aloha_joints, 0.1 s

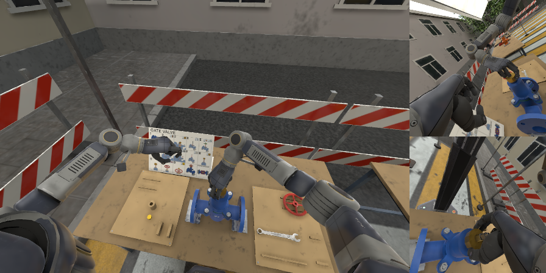R joints 10 59 -73 58 91 -95 -103, 427 -1 1016, 0 0 -100, -85 53 0, 44, tips 15 16 125, 24 75 126, 6 76 126, -10 40 66, -22 39 60. L joints 75 60 -88 87 120 -60 -74, 479 202 1122, 17 -42 -89, -33 83 -45, 13, tips 18 -27 107, 17 -67 107, 6 -43 74, -10 -40 66, -22 -39 59. Torso joints 774. Base. Camera 115 15 1639, 70 12 -70, 17 -99 0
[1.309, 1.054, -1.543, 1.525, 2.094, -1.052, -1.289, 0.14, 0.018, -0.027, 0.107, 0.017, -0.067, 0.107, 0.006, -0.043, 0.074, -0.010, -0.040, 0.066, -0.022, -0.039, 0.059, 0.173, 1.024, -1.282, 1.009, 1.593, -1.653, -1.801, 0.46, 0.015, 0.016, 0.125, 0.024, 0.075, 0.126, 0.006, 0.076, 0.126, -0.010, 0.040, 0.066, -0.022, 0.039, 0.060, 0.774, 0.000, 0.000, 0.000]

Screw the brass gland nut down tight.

[1.308, 1.054, -1.543, 1.527, 2.093, -1.050, -1.287, 0.14, 0.018, -0.027, 0.107, 0.017, -0.067, 0.107, 0.006, -0.043, 0.074, -0.010, -0.040, 0.065, -0.022, -0.039, 0.059, 0.294, 0.946, -1.261, 1.156, 1.527, -1.533, -1.543, 0.32, 0.015, 0.024, 0.124, 0.024, 0.071, 0.126, 0.006, 0.071, 0.125, -0.010, 0.040, 0.065, -0.021, 0.039, 0.059, 0.774, 0.000, 0.000, 0.000]
